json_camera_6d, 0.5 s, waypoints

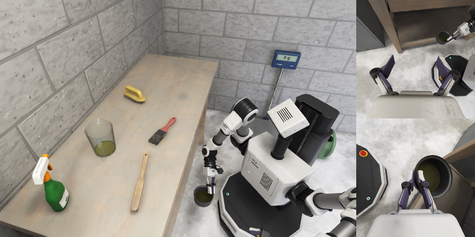R 183 398 1225, 4 100 -7, -88 0 -47, 8. L 232 436 764, -62 22 75, 52 -61 60, 96. Camera 1693, 0 -76 -65
{"right": {"position": [0.183, 0.398, 1.225], "rotation": [0.472, -0.078, -0.878, -0.881, 0.002, -0.473], "gripper": 0.008}, "left": {"position": [0.232, 0.436, 0.764], "rotation": [-0.585, -0.766, -0.267, 0.517, -0.606, 0.604], "gripper": 0.096}}

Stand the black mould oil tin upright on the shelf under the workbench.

{"right": {"position": [0.183, 0.404, 1.231], "rotation": [0.473, -0.079, -0.877, -0.880, 0.000, -0.475], "gripper": 0.000}, "left": {"position": [0.232, 0.442, 0.769], "rotation": [-0.585, -0.767, -0.266, 0.518, -0.605, 0.605], "gripper": 0.096}}
